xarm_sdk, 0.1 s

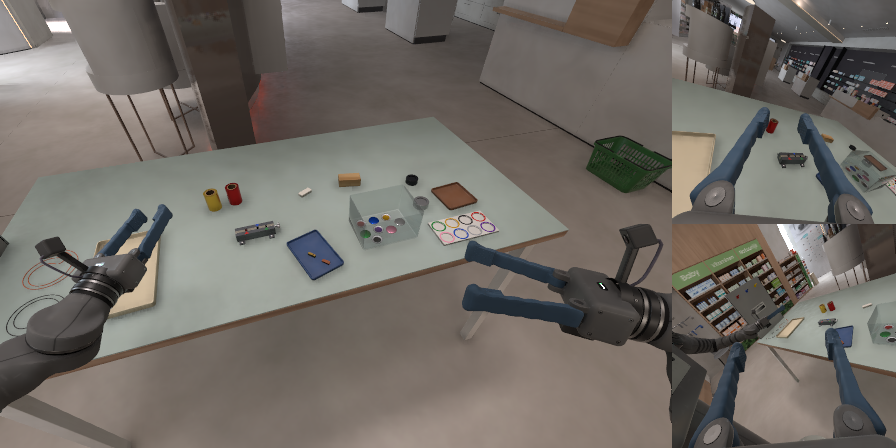R 331 -233 1084, 50 86 -7, 79 -49 -38, 124. L 595 304 1007, 98 -19 1, -18 -95 25, 46. Camera 101 -10 1430, 71 -9 -70, -13 -99 0
right.set_servo_cartesian([331.3, -232.5, 1084.4, -100.5, -67.4, -20.5])
right.set_gripper_position(850)
left.set_servo_cartesian([594.6, 304.3, 1007.4, 87.6, -75.6, 81.5])
left.set_gripper_position(315)

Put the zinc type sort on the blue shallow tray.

right.set_servo_cartesian([331.3, -232.9, 1084.3, -100.4, -67.4, -20.6])
left.set_servo_cartesian([631.8, 270.1, 982.7, 118.6, -77.8, 61.8])
left.set_gripper_position(267)
